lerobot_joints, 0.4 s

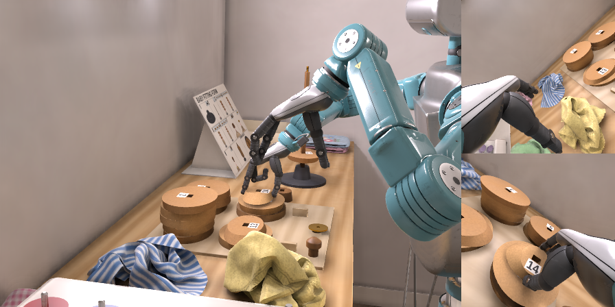R joints 84 44 -88 117 39 -70 85, 527 -124 847, 0 17 -98, 100 -1 0, 40, tips 16 16 124, 16 98 126, 6 44 64. L joints 56 66 -6 138 76 -109 49, 409 320 1052, 0 0 -100, -100 0 0, 96, tips 15 12 123, 21 -106 124, 4 -106 125. Torso joints 232. Base. Camera 313 1260 1289, 21 -95 -24, -98 -22 2
{"right_j1.pos": 83.8, "right_j2.pos": 43.9, "right_j3.pos": -88.1, "right_j4.pos": 117.0, "right_j5.pos": 39.2, "right_j6.pos": -69.9, "right_j7.pos": 84.9, "right_grip.pos": 42, "right_thumb_x.pos": 15.5, "right_thumb_y.pos": 15.5, "right_thumb_z.pos": 124.5, "right_index_x.pos": 15.6, "right_index_y.pos": 97.8, "right_index_z.pos": 126.2, "right_middle_x.pos": 6.2, "right_middle_y.pos": 43.8, "right_middle_z.pos": 64.4, "left_j1.pos": 56.4, "left_j2.pos": 66.3, "left_j3.pos": -6.4, "left_j4.pos": 137.9, "left_j5.pos": 75.5, "left_j6.pos": -108.8, "left_j7.pos": 48.5, "left_grip.pos": 100, "left_thumb_x.pos": 15.2, "left_thumb_y.pos": 12.0, "left_thumb_z.pos": 123.1, "left_index_x.pos": 21.2, "left_index_y.pos": -105.7, "left_index_z.pos": 124.2, "left_middle_x.pos": 4.1, "left_middle_y.pos": -106.2, "left_middle_z.pos": 125.3, "t1.pos": 232.0, "forward.pos": 0.0, "left.pos": 0.0, "turn_left.pos": 0.0}

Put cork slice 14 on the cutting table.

{"right_j1.pos": 84.9, "right_j2.pos": 44.0, "right_j3.pos": -87.2, "right_j4.pos": 117.5, "right_j5.pos": 40.8, "right_j6.pos": -70.9, "right_j7.pos": 84.3, "right_grip.pos": 27, "right_thumb_x.pos": 17.4, "right_thumb_y.pos": 42.2, "right_thumb_z.pos": 118.5, "right_index_x.pos": 16.4, "right_index_y.pos": 69.3, "right_index_z.pos": 128.3, "right_middle_x.pos": 6.2, "right_middle_y.pos": 44.6, "right_middle_z.pos": 63.2, "left_j1.pos": 56.4, "left_j2.pos": 66.3, "left_j3.pos": -6.4, "left_j4.pos": 137.9, "left_j5.pos": 75.5, "left_j6.pos": -108.8, "left_j7.pos": 48.5, "left_grip.pos": 100, "left_thumb_x.pos": 15.1, "left_thumb_y.pos": 12.0, "left_thumb_z.pos": 123.1, "left_index_x.pos": 21.2, "left_index_y.pos": -105.7, "left_index_z.pos": 124.2, "left_middle_x.pos": 4.1, "left_middle_y.pos": -106.2, "left_middle_z.pos": 125.3, "t1.pos": 232.1, "forward.pos": 0.0, "left.pos": 0.0, "turn_left.pos": 0.0}
